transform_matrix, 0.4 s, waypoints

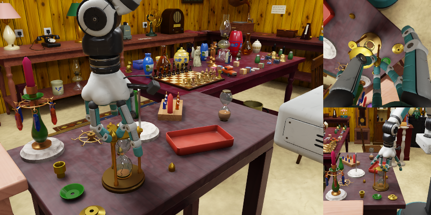R 457 364 156, 4 -6 -100, 28 96 -4, 13, tips 0 -14 147, 89 -29 145, 8 12 146, -9 11 146, -98 -32 141. Camera -24 628 433, 71 -60 -37, -65 -76 0
matrix: -0.959 0.279 0.045 0.457 0.276 0.960 -0.056 0.364 -0.058 -0.042 -0.997 0.156; gripper: 0.013; thumb: 0.000 -0.014 0.147; index: 0.089 -0.029 0.145; middle: 0.008 0.012 0.146; ring: -0.009 0.011 0.146; little: -0.098 -0.032 0.141

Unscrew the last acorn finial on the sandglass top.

matrix: -0.840 -0.541 0.045 0.456 -0.543 0.838 -0.056 0.364 -0.008 -0.071 -0.997 0.157; gripper: 0.001; thumb: 0.000 0.002 0.138; index: 0.089 -0.029 0.146; middle: 0.001 -0.002 0.138; ring: 0.001 0.001 0.138; little: -0.100 -0.032 0.140
